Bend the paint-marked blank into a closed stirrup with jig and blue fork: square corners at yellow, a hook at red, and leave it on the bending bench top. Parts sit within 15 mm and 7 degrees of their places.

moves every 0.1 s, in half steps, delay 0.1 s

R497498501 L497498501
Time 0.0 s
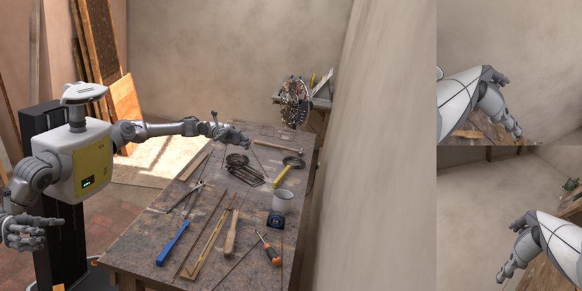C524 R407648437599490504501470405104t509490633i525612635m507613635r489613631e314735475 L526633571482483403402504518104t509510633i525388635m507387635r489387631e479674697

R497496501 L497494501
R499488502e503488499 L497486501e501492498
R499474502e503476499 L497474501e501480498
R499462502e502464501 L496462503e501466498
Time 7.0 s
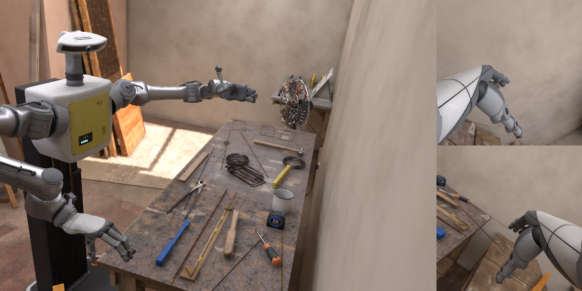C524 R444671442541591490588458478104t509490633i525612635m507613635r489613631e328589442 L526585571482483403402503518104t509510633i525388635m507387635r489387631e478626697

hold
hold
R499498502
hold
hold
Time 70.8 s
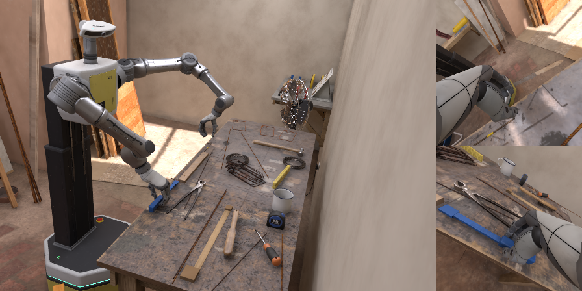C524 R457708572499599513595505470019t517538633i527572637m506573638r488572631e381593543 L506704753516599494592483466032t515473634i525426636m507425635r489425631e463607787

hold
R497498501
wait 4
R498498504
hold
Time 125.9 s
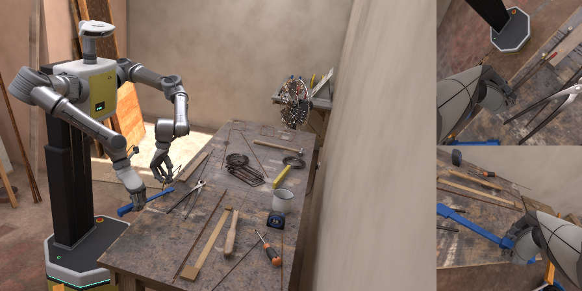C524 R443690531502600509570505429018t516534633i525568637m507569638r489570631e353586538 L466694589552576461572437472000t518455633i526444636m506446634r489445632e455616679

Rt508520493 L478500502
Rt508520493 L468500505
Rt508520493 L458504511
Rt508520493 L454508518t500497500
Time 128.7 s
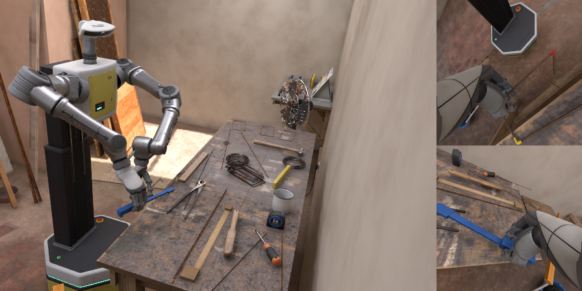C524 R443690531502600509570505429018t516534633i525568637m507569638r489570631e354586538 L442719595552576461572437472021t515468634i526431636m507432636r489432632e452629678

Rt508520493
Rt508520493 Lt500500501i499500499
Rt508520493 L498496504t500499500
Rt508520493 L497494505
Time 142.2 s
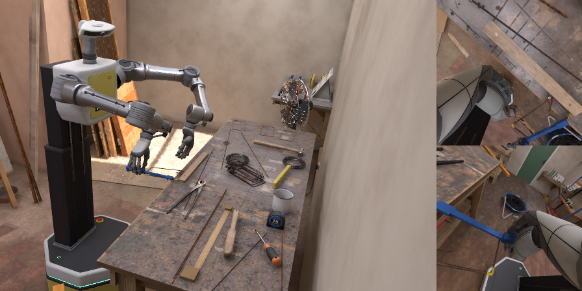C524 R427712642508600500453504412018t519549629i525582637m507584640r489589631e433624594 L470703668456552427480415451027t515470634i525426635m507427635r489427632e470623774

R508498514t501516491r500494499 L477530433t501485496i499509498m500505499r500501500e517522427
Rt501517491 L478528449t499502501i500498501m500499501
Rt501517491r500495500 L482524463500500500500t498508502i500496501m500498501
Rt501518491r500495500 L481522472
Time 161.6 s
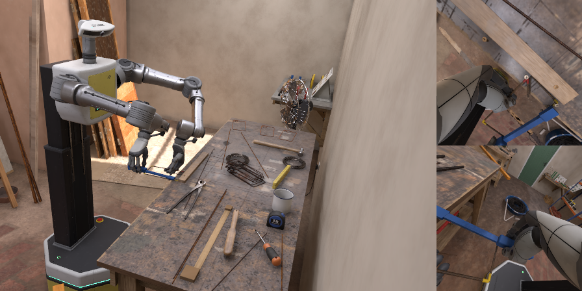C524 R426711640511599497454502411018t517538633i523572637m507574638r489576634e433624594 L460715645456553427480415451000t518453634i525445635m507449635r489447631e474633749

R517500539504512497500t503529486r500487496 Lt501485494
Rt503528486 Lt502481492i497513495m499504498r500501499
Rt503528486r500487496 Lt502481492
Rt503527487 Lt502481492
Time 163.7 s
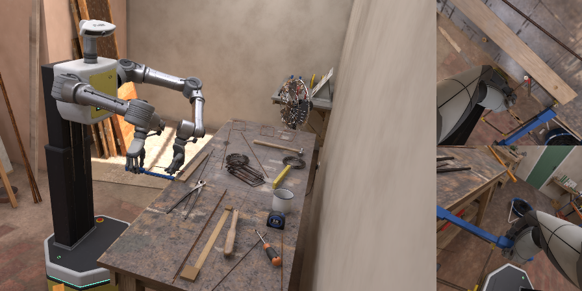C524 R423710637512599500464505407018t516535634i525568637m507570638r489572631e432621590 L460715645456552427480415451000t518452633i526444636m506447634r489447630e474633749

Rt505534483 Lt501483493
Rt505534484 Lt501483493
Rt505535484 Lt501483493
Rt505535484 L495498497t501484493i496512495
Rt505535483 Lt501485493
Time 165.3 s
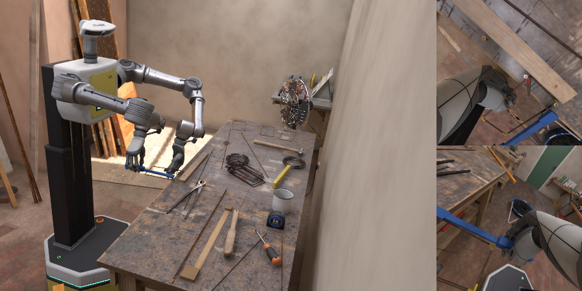C524 R423707636512599500464504407018t516534633i525568637m507570638r489572631e431619589 L460715645456552427480415451000t518453633i526444636m506446635r488446631e474633748

R491464461500476500500t505522492
R494464431500462500500t505522492
R501468407498450499500t505522492
R516474390498446499500t505522492
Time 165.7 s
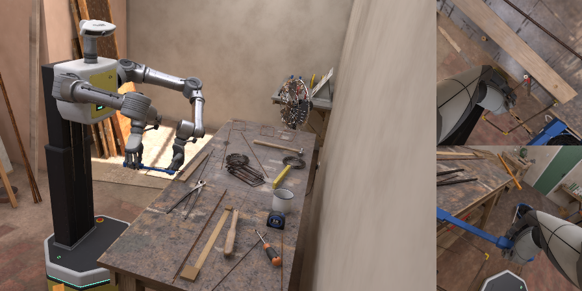C524 R423701629512599503479505402018t516534633i525568637m507570638r489572631e428611582 L460715645456552427480415451000t518455633i525444636m506447635r488445631e474633748

R533480388497446501500t506522492 Lt500498500
R550484388497448501500t506522492i498486495 L498494499
R557486390497450501500t506522492m500490496e400432420 L501488498501500498500
R562486390497450501500t506522492r499500500e397442430 L500474496504500497500
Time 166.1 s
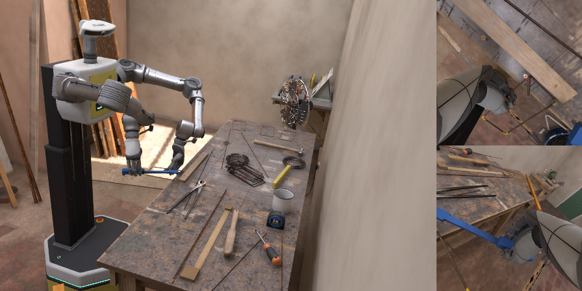C524 R429698607509599507517505402018t516534633i525568637m507570638r489572631e412596563 L460715645456552427480415451000t518455633i525444636m506446635r488445631e474633748

R564484391497450501500t506522492e398454440 L498462495505500498500
R565484389498450499500t506522492e400466446 L495450488508500498500
R566484388498452499500t506522492e408474455 L492448482512500495500
R564486387498452499500t506522492r501500500e424482468 L489448474513500493500
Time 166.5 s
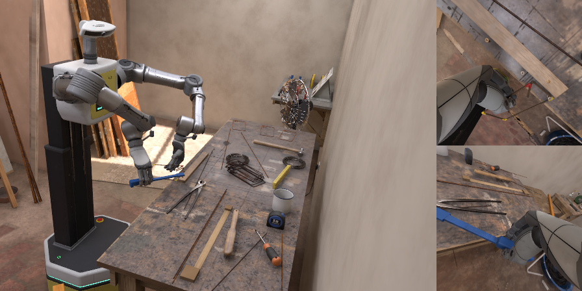C524 R442696585505600509550505414018t516534633i525568637m507570638r488572631e391586550 L460708643457555429479417448000t518455633i525444636m506446635r488445631e476628746

R566486388498450499500t507522492e442488477 L488452468513500493500
R565486389500450500500t507522492e454504480 L486456463515500494500
R565484392500452500500t507522492e467516482 L484462457515500494500
R562484399499454497500t507522492i498487496m499491497r500497499e477534480 L483470456515500494500
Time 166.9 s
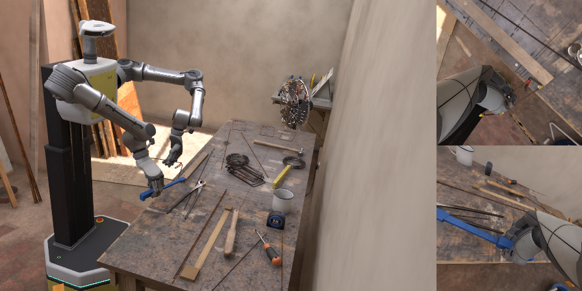C524 R455694562500600509577506436018t516534633i525568637m507570638r489573631e378584544 L458699637460564434476423440000t518455633i525444636m506446635r488445631e476618735

R557486408499458497500t507522492e480552478 L483476456512500495500
R547486421500466496500t507522492e483562477 L484480459511500497500t501495498i499504498m500501499
R536490442500476496500t507522492e490564481 L483480464509502496500t503487496i498508497m500503498r500502499
R521490466500486496500t507522492 L489476474506500497500t504481492i497512495m500505497
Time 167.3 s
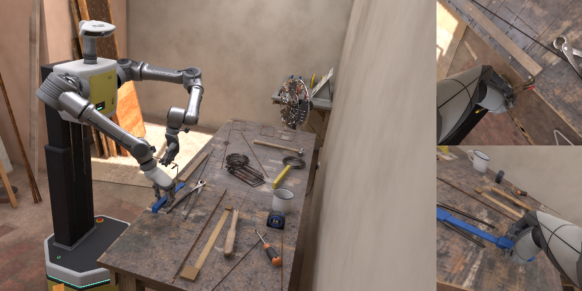C524 R467692544496600508592507462018t516534633i525568637m506570638r489572631e373592540 L455694628462571441473430434000t518454633i525444635m506447635r488445631e475613721

R509492487t507522492 L494472485t504482493
Rt507522492 L503468495
Rt507522492 L514464499t501483493i496513495m499507498r500502499
Rt507522492 L528464495t501483493
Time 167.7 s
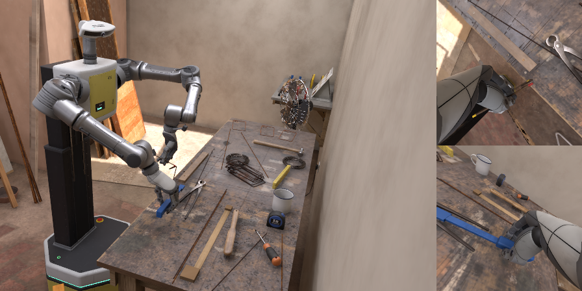C524 R469691538497600508595506468018t516534633i525568637m506570638r489572631e371597538 L454689623463573443472433431000t518451632i526444636m507447634r488446631e473609715

R500498504t507522492 L537466491500500500500t501486495i497512495m499506498r500501500
Rt507522492 L535470490t500492498i499509497m500503499r500499501
Rt507522492 L527476492t500494498i499507497m500502499
Rt507522492 L515486497t500498499i499504498m500499499r500499500
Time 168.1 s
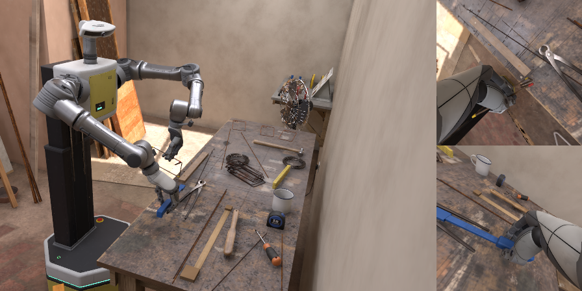C524 R470692538497600508595505468018t516534633i525568637m506570638r489572631e371597538 L461683621462573443472433431000t518452634i525444636m506448635r488447631e473607715

Rt507522492 Lt500498499m500498499r500499500
Rt507522492 Lt500493498i498506498m500500499
Rt507522492 L498498504t501489496i498509497m500502499r500501499
Rt507522492 Lt501487495i497511496m500503498
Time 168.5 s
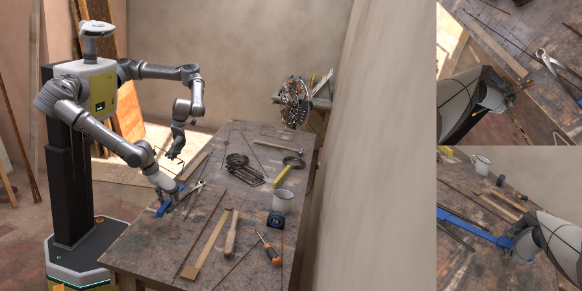C524 R470692539497600508595505468018t516534633i525568637m506570638r489572631e371597538 L463681621463573443472433431000t518453634i525443636m506446635r488445631e473606715

Rt507522492 Lt501490496i498510496m500506498
Rt507522492 Lt501488495i497511496m499506498
R499494506t507522492 L499498506t501488495
R498492508t507522492 Lt501488495
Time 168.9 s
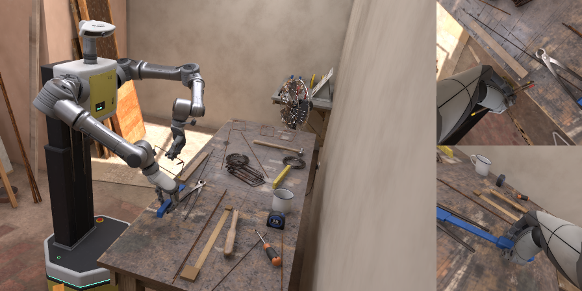C524 R470692538497600508595505468018t516534633i525568637m506570638r489572631e371597538 L463681620463573443472433431000t518452633i526444636m507448635r488446630e473606715

Rt507522492 Lt501488495
Rt507522492 Lt501488496
Rt507522492 Lt501488496
Rt507522492 Lt501488495
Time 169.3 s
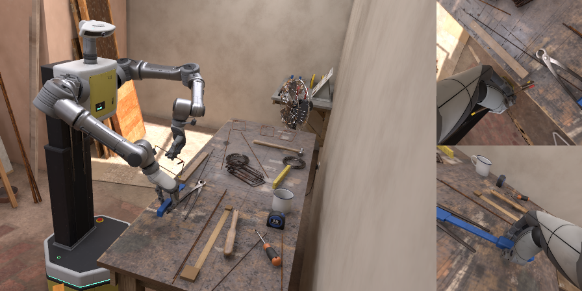C524 R470691539497600508595505468018t516534633i525568637m506570638r489572631e371596538 L463681621463573443472433431000t518452633i525444636m506449635r488446630e473606715

Rt507522492 Lt501488495 B503493500
R498496504t507522492 Lt501488495 B507482501
Rt507522492 Lt501488495 B512469502
Rt507522492 L499500493t501488495 B516458502
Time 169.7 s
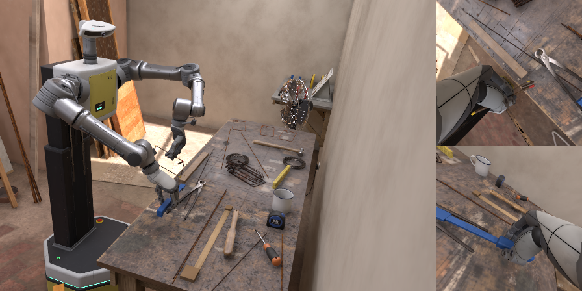C524 R470690537497600508595505468018t516534633i525568637m506570638r489572631e372597535 L464681619463573443472432432000t518452633i525444636m506449635r488446630e473606712

Rt507522492 Lt501488495 B520449502
Rt507522492 Lt501488496 B523444503
Rt507522492i498486495 Lt501488496 B525442504
Rt507522492 Lt501488495 B523444502
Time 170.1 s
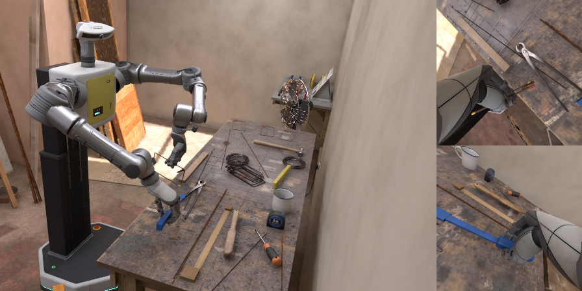C524 R473691517497600508595506468018t516534633i525568637m506570638r489572631e372597514 L467682599463573443473432432000t518452633i525444636m506449635r488446630e474606691

Rt507522492 Lt501488495 B520448501
Rt507522492i498486496 Lt501488495 B515456500
Rt507522492 Lt501488495 B512467499
Rt507522492 Lt501488495 B508481499
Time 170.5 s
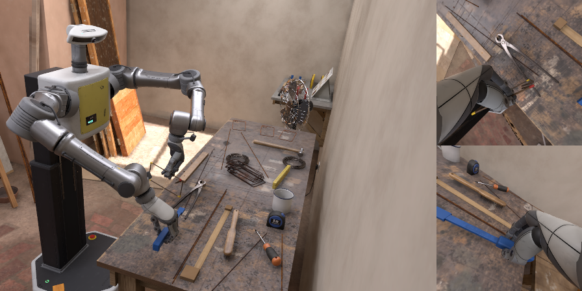C524 R473692491498600510595505469018t516534633i525568637m506570638r489572631e374595492 L465681573464574443473434430000t518452633i525444636m506449635r488446630e475605671

Rt507522492 Lt501489496i498510496m500504499
Rt507522492 Lt500493498i499508497m500503499r500499500
R487490516t507522492 Lt500493498
R486500501t507522492 Lt500492497
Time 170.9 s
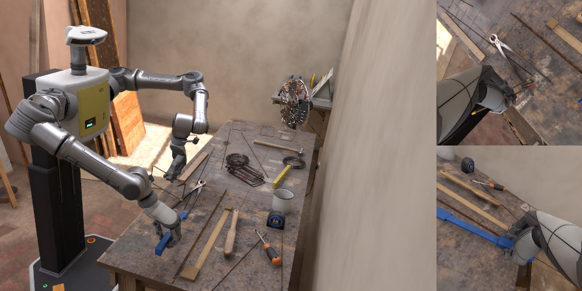C524 R476691490497600508595505469018t516534633i525568637m506570638r489572631e376593488 L469681572463573442474432431000t518453634i526444636m506449635r488446630e477605670

R493508496502500501500t507522492 Lt501492497
Rt507522492 Lt500499500i498503499m501497500r500499501
Rt507522492 Lt500492497i497507497m500502498
R499492515t507522492 Lt500497499i498504498m500499499
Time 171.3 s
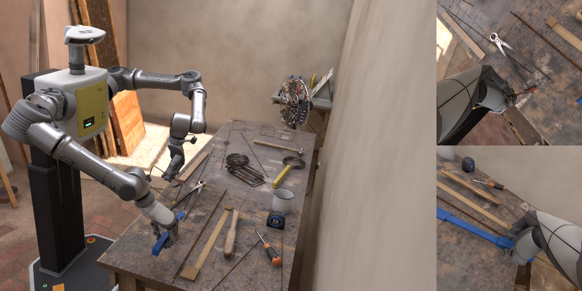C524 R474692488497600509595506469018t516534633i525568637m506570638r489572631e375594487 L467681570463574443473433431000t518453634i526444636m506448635r488444631e476605668

Rt507522492 Lt501491497i498508497m500504499r500502499
Rt507522492 Lt500494498i499506498m500500499
R494498506t507522492 L496500503t501492497i498508497m500504499
Rt507522492 L504502509t500492497
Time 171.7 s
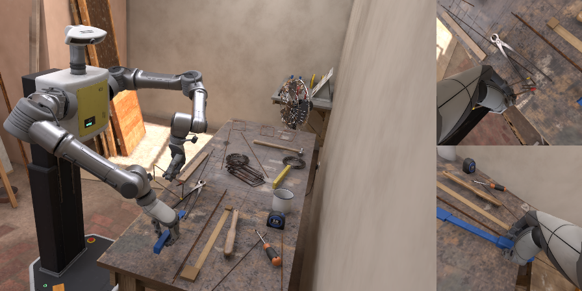C524 R475691489497600509595506469018t516534633i525568637m506570638r489572631e375594488 L467681571463573443473433431000t518453634i525444636m506448635r488445631e476605669

Rt507522492 L515502519500498500500t500492497
Rt507522492 L532502533501494498500t501492497
Rt507522492 L548502546501492498500t501492497
Rt507522492 L562502557501490498500t500492497
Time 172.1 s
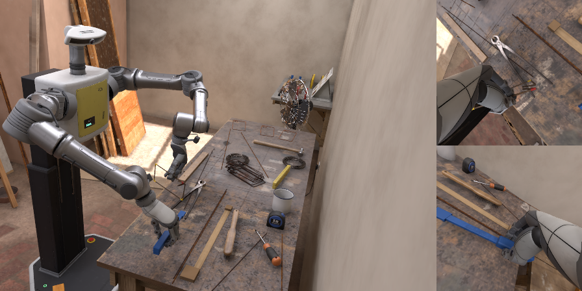C524 R475691489497600509595506469018t516534633i525568637m506570638r489572631e375594488 L471681574464574442474433430000t518453634i525444636m506449635r488445631e477605671

Rt507522492 L572504564503490499500t500492497
Rt507522492m500492497 L576504569504488497500t500492497
Rt507522492 L578504570504488497500t500497499i499505498m500498499r500499500
Rt507522492 L580502571502488496500t500492497i499508497m500503498r501500500
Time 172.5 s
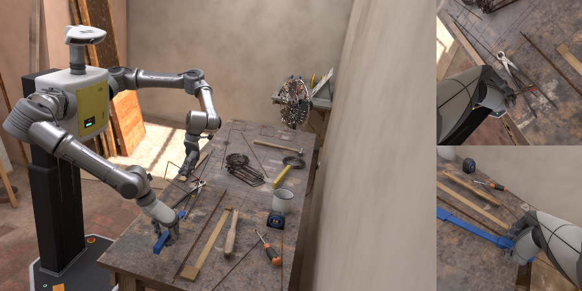C524 R475691489497600509595506469018t516534633i525568637m506570638r489572631e375594488 L485682586469575441479434428000t518453634i525444636m506449635r488445631e478605682

Rt507522492 L579504573502488496500t500495498i499505498m500499499
Rt507522492 L577504572504488497500t500492497i498508497m500504499
Rt507522492 L578504570504488497500t500494498i498506498m500500499
Rt507522492 L577506567504488497500t501492497i498508497m500504499
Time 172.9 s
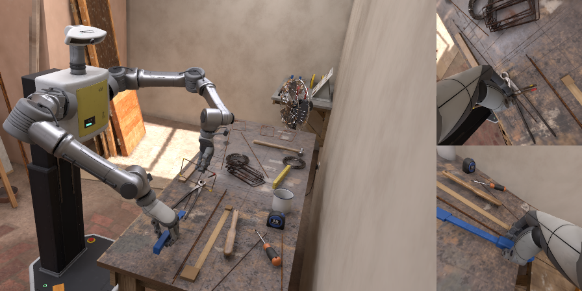C524 R475691489497600509595506469018t516534633i525568637m507570638r489572631e375594488 L502683600476576440484436425000t518453633i525444636m506447635r489445631e478606692

Rt507522492 L576508569502488496500t501491497
Rt507522492 L565512560502490496500t501492497
Rt507522492 L553518554502492496500t500492498
Rt507522492 L535528540502494496500t501490497i498509497
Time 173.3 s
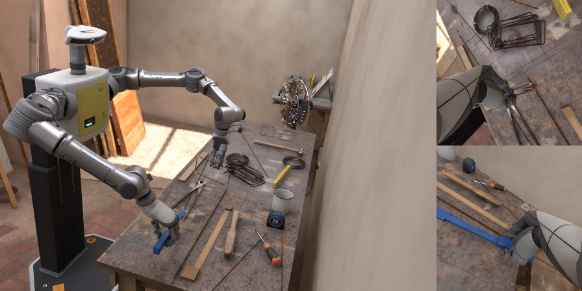C524 R475691489497600509595506469018t516534633i525568637m507570638r489572631e375594488 L518684613481578440489437423000t518453634i525444636m507448635r489445631e478608698

Rt507522492 L522536530t501492498i498507498
Rt507522492 L513538526504500497500t501490496i498509497
Rt507522492i498485495 L512536529507502499500t501488495i497510496m499504498
Rt507522492 L511532538513504498500t501487495i497511496m499505498
